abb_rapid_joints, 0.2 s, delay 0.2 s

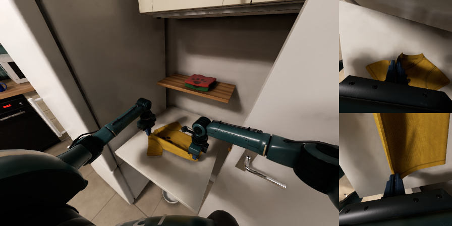R joints 78 3 -100 71 82 -76 -9, 475 41 927, 1 0 -100, 98 -18 1, 4. L joints 42 36 -31 74 47 -99 94, 529 341 925, 1 -1 -100, 98 -18 1, 4. Torso joints 501. Base. Head 22 36. Camera 110 33 1445, 75 30 -59, 38 -93 0
T_ROB_R: MoveAbsJ [78.3,3.1,-100.2,71.0,81.5,-75.6,-9.4], vmax, fine, tool0;
T_ROB_R: g_MoveTo 3.6;
T_ROB_L: MoveAbsJ [41.9,36.0,-31.5,74.3,47.2,-98.8,94.1], vmax, fine, tool0;
T_ROB_L: g_MoveTo 4.4;
Set_torso [501.1];
Set_base [0.0,0.0,0.0];
Set_head [22.1,36.0];

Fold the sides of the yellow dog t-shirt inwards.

T_ROB_R: MoveAbsJ [82.6,4.8,-99.5,74.9,82.5,-77.8,-7.6], vmax, fine, tool0;
T_ROB_R: g_MoveTo 0.0;
T_ROB_L: MoveAbsJ [44.3,36.3,-30.3,77.5,47.8,-102.1,95.7], vmax, fine, tool0;
T_ROB_L: g_MoveTo 6.6;
Set_torso [499.9];
Set_base [-0.2,0.3,0.0];
